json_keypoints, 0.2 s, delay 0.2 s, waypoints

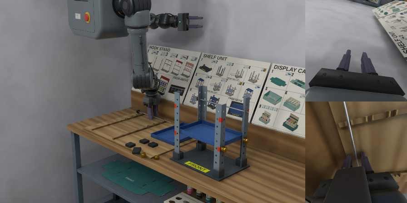R 341 48 23, 7 0 -100, -99 -11 -7, 30. L 585 -58 536, 48 -88 1, -1 -1 -100, 34. Base. Camera -951 -1695 754, 57 77 -28, 80 -60 -1
{"right": {"points": [333.0, 47.7, 143.0, 365.9, 50.8, 25.0, 316.5, 45.2, 21.6]}, "left": {"points": [527.3, 47.1, 535.5, 584.3, -58.6, 509.3, 584.7, -58.1, 563.0]}, "base": [0.0, 0.0, 0.000]}

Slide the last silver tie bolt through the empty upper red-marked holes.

{"right": {"points": [331.6, 46.5, 143.1, 351.0, 49.0, 24.3, 331.1, 46.8, 22.7]}, "left": {"points": [527.1, 47.3, 535.0, 584.1, -58.5, 508.8, 584.5, -58.0, 562.5]}, "base": [-0.6, -0.2, 0.000]}
